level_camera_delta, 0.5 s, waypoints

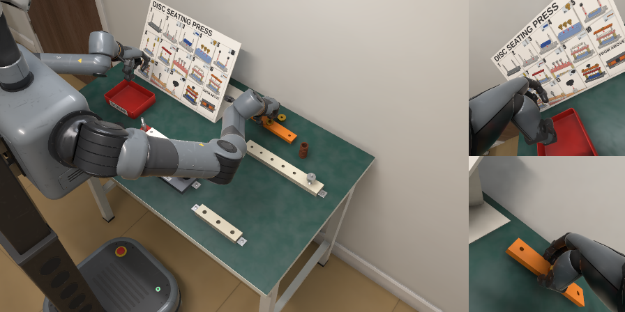R 106 1184 1088, 4 100 6, 63 -8 78, 31, tips 16 26 124, 26 73 124, 6 73 125, -13 41 58. L -339 1079 1206, 0 100 0, -48 0 -88, 19, tips 17 -22 108, 26 -70 109, 6 -44 75, -13 -40 67. Base. Camera 1222, 0 79 62, 100 0 0

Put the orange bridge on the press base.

R499438500500500500485t502522493i499490498m500488496r500500499 L499499499500500500500t500500500i500500500m500500500r500500499 B500500500
